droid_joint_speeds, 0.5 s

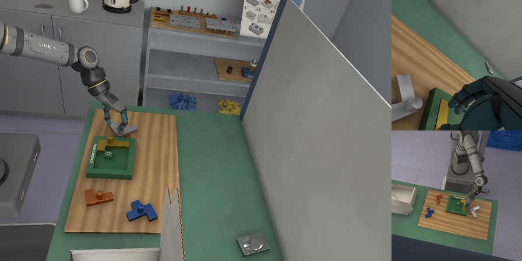R joints -24 0 5 116 -41 55 77, 432 107 92, -7 -8 -99, 88 -47 -2, 25, tips 13 21 104, 20 58 106, 5 58 105. Torso joints 424. Camera 471 -629 739, 22 73 -65, 97 -14 18

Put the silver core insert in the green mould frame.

[-0.08, 0.23, 0.05, -0.16, -0.07, 0.09, 0.53, 0.69, 0.000, 0.000, 0.000, 0.000, 0.000, 0.000, 0.000, 0.000, 0.000, 0.000]
